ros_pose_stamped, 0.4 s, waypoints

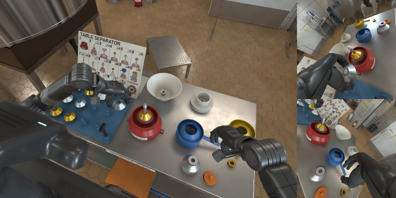R 398 -329 194, 1 0 -100, 86 50 1, 26, tips 15 26 124, 24 67 125, 7 67 125, -10 41 66, -21 40 59. L 429 104 186, -1 1 -100, -72 70 1, 56, tips 15 -11 124, 24 -82 125, 6 -82 125, -10 -41 63, -21 -40 57. Base. Camera 62 -188 810, 56 23 -79, 39 -92 1
right_pose: {position: {x: 0.3979, y: -0.3288, z: 0.1942}, orientation: {x: 0.498, y: 0.867, z: 0.001, w: 0.003}}
right_gripper: {position: 0.0258}
right_thumb: {thumb_x: 0.0148, thumb_y: 0.0265, thumb_z: 0.1242}
right_index: {index_x: 0.0238, index_y: 0.0675, index_z: 0.1251}
right_middle: {middle_x: 0.0066, middle_y: 0.0671, middle_z: 0.1249}
right_ring: {ring_x: -0.0096, ring_y: 0.0405, ring_z: 0.0656}
right_little: {little_x: -0.0215, little_y: 0.0396, little_z: 0.0592}
left_pose: {position: {x: 0.4290, y: 0.1041, z: 0.1858}, orientation: {x: 0.389, y: -0.921, z: -0.005, w: 0.001}}
left_gripper: {position: 0.0557}
left_thumb: {thumb_x: 0.0148, thumb_y: -0.0112, thumb_z: 0.1244}
left_index: {index_x: 0.0238, index_y: -0.0823, index_z: 0.1253}
left_middle: {middle_x: 0.0058, middle_y: -0.0816, middle_z: 0.1253}
left_ring: {ring_x: -0.0096, ring_y: -0.0405, ring_z: 0.0628}
left_little: {little_x: -0.0215, little_y: -0.0399, little_z: 0.0565}
base: {forward: 0.0000, left: 0.0000, turn_left: 0.000}

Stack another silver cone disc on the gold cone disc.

right_pose: {position: {x: 0.3979, y: -0.3290, z: 0.1941}, orientation: {x: 0.498, y: 0.867, z: 0.002, w: 0.003}}
right_gripper: {position: 0.0263}
right_thumb: {thumb_x: 0.0145, thumb_y: 0.0267, thumb_z: 0.1238}
right_index: {index_x: 0.0246, index_y: 0.0685, index_z: 0.1252}
right_middle: {middle_x: 0.0066, middle_y: 0.0672, middle_z: 0.1247}
right_ring: {ring_x: -0.0096, ring_y: 0.0405, ring_z: 0.0648}
right_little: {little_x: -0.0212, little_y: 0.0395, little_z: 0.0586}
left_pose: {position: {x: 0.4623, y: 0.0200, z: 0.2165}, orientation: {x: 0.389, y: -0.921, z: -0.006, w: 0.001}}
left_gripper: {position: 0.0408}
left_thumb: {thumb_x: 0.0149, thumb_y: -0.0137, thumb_z: 0.1242}
left_index: {index_x: 0.0236, index_y: -0.0816, index_z: 0.1252}
left_middle: {middle_x: 0.0058, middle_y: -0.0803, middle_z: 0.1252}
left_ring: {ring_x: -0.0097, ring_y: -0.0406, ring_z: 0.0627}
left_little: {little_x: -0.0213, little_y: -0.0400, little_z: 0.0564}
base: {forward: -0.0001, left: 0.0000, turn_left: 0.000}
